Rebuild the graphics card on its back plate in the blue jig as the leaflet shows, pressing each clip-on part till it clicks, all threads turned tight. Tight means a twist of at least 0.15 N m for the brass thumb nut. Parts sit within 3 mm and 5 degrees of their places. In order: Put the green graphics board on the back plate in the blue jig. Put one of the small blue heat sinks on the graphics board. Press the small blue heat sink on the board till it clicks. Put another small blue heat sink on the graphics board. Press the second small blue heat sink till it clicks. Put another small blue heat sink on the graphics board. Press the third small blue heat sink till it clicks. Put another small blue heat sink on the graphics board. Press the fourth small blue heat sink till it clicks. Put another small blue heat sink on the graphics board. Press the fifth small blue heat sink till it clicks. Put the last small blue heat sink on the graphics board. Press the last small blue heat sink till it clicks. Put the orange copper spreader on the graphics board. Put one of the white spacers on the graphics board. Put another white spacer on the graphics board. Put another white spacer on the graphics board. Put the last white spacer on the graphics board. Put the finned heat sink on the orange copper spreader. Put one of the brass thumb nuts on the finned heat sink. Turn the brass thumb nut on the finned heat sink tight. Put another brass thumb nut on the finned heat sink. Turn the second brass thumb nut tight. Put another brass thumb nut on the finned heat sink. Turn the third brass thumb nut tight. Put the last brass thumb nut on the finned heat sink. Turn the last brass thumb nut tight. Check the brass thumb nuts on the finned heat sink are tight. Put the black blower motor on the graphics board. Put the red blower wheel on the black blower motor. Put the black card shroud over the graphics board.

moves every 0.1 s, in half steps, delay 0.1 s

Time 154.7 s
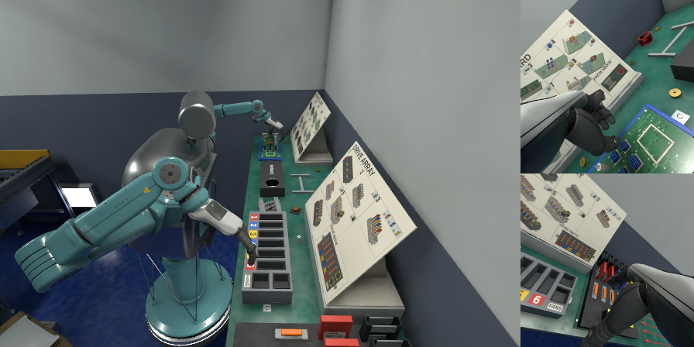C531 R477615355500600500593500462096t515488623i521606624m504606625e395599335 L517654594503600500402503520022t515471624i524435626m506435625e422613597

L511500368498530501500
L511500368500530500500
L508502368500532500500
L508500368498532501500
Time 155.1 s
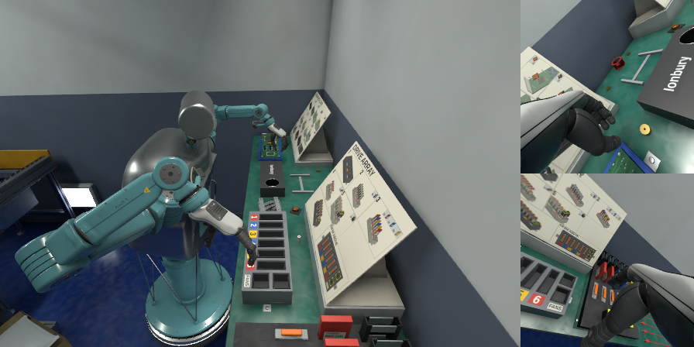C531 R477615355500600500593500462096t515488623i521606624m504606625e395599335 L519654567502600500408502540022t515471624i524435626m506435625e427614597

L508500368498530501500
L509500369498530501500
L509500369500530500500
L509500369500530500500e599514478
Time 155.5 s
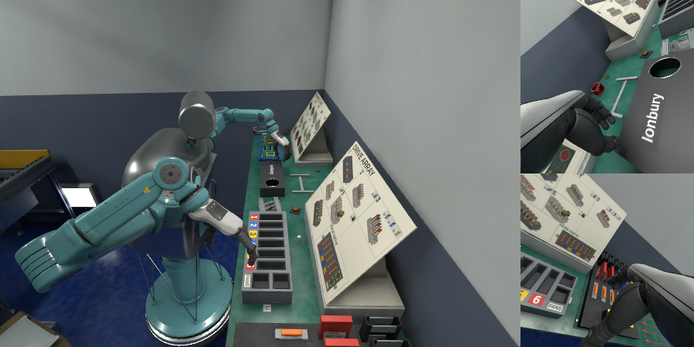C531 R477615355500600500593500462096t515488623i521606624m504606625e396599335 L521654536501600499421501561022t515471624i524435626m506435625e447618596

L508500368500530500500
L508498368500530500500
L508502368498530501500
L509500369498530501500
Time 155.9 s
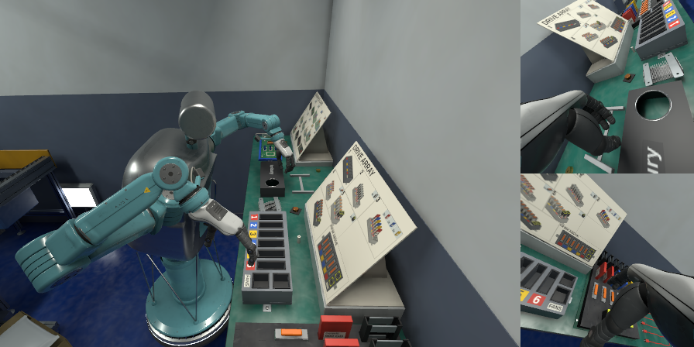C531 R477615355500600500593500462096t515488623i521606624m504606625e396599335 L523654508501600499436501577022t515471624i524435626m506435625e470621587

L509500369500530500500
L508500368500530500500e596502412
L508500368500530500500e588498405
L509498369499530498500e577498397
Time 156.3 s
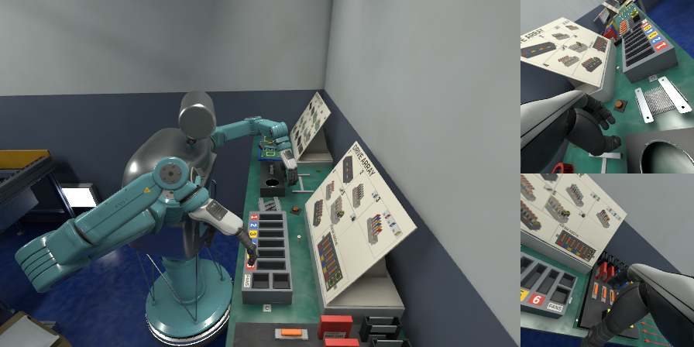C531 R477615355500600500593500462096t515488623i521606624m504606625e396599335 L525654480500600500455500589022t515471624i524435626m506435625e491622568

L509500369499530498500e567502391
L508500368499530498500e557500385
L506500368500530500500e548498380
L509500369500530500500e537498375
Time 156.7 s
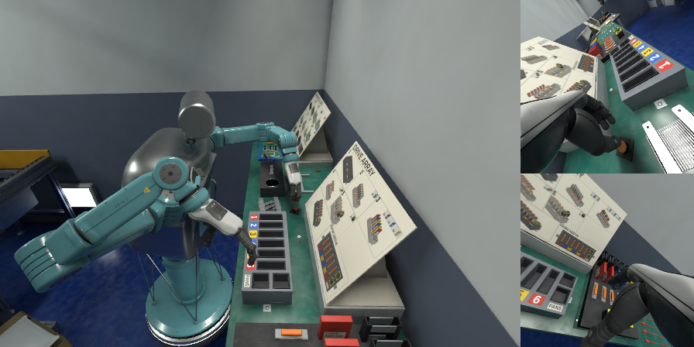C531 R477615355500600500593500462096t515488623i521606624m504606625e395598335 L526654456500600500473500596022t515471624i524435626m506435625e501622550

L509500369499530498500e525498370
L508500372499530498500e512496367
L507500388499526498500e502494382
L507502409497520499500e494486402
